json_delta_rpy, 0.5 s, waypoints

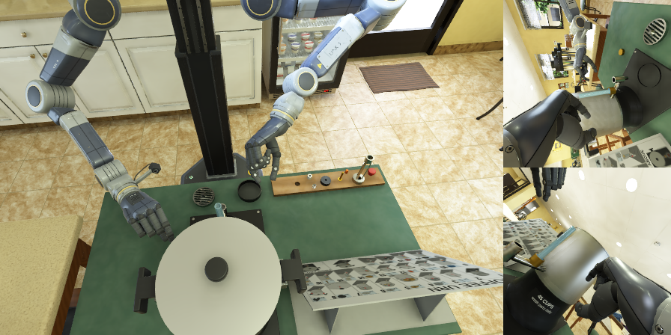R 568 -81 186, 68 41 -61, 39 50 77, 30, tips 15 15 124, 15 78 125, 7 44 74, -10 40 66, -21 39 59. L 477 173 278, 78 7 -62, -12 99 -4, 10, tips 15 -29 124, 15 -65 125, 6 -43 75, -10 -40 66, -22 -39 59. Base. Camera 830 113 807, -59 4 -81, 10 100 -2

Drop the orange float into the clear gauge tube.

{"right": {"position": {"x": 0.1, "y": -0.1, "z": -0.1}, "grip": 0.31, "thumb": {"thumb_x": 0.1, "thumb_y": 0.8, "thumb_z": 0.0}, "index": {"index_x": 0.0, "index_y": -0.4, "index_z": 0.0}, "middle": {"middle_x": 0.0, "middle_y": 0.0, "middle_z": 0.1}, "ring": {"ring_x": -0.1, "ring_y": -0.1, "ring_z": 0.0}, "little": {"little_x": 0.1, "little_y": 0.3, "little_z": -0.9}}, "left": {"position": {"x": -79.3, "y": 160.6, "z": -81.6}, "rotation": {"roll": -0.5, "pitch": 12.8, "yaw": 11.2}, "thumb": {"thumb_x": 0.1, "thumb_y": 0.4, "thumb_z": 0.0}, "index": {"index_x": -0.6, "index_y": 0.1, "index_z": -0.1}, "middle": {"middle_x": 0.0, "middle_y": 0.0, "middle_z": 0.1}, "ring": {"ring_x": 0.0, "ring_y": -0.4, "ring_z": -0.2}, "little": {"little_x": 0.2, "little_y": 0.0, "little_z": 0.0}}, "base": {"forward": 0.0, "left": 0.1, "turn_left": 0.0}}
